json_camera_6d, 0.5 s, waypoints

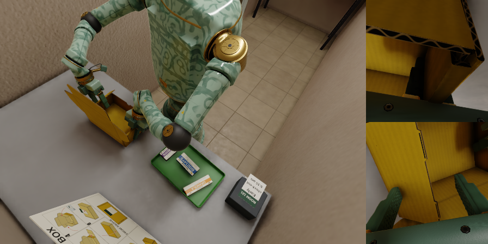R -373 -88 909, 17 69 70, 81 31 -50, 75. L -233 65 954, -32 76 56, 81 53 -25, 9. Base. Camera 876, 9 -54 -84
{"right": {"position": [-0.373, -0.088, 0.909], "rotation": [0.564, -0.654, 0.504, 0.807, 0.308, -0.504], "gripper": 0.075}, "left": {"position": [-0.233, 0.065, 0.954], "rotation": [0.489, -0.374, 0.788, 0.809, 0.531, -0.251], "gripper": 0.009}, "base": [0.000, 0.000, 0.000]}

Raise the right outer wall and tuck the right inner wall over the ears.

{"right": {"position": [-0.382, -0.079, 0.932], "rotation": [0.562, -0.658, 0.501, 0.818, 0.351, -0.456], "gripper": 0.006}, "left": {"position": [-0.235, 0.071, 0.958], "rotation": [0.473, -0.332, 0.816, 0.808, 0.534, -0.251], "gripper": 0.008}, "base": [0.000, 0.000, 0.000]}
